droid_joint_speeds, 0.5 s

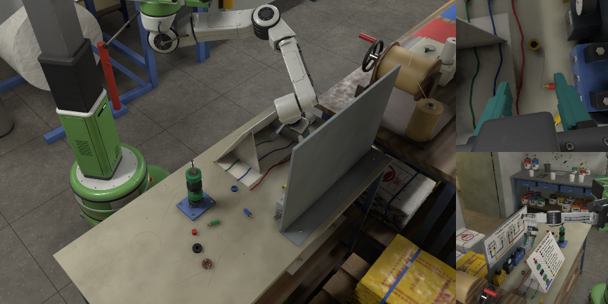R joints -13 100 115 83 -79 -86 -129, 862 -127 215, 27 44 -86, 85 -53 -1, 54. Torso joints 498. Base. Camera 794 -1254 1231, -12 69 -72, 98 18 0

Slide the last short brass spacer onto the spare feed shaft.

[-0.07, -0.29, 0.18, -0.33, 0.20, 0.30, 0.16, 0.43, -0.006, 0.000, 0.000, 0.000]
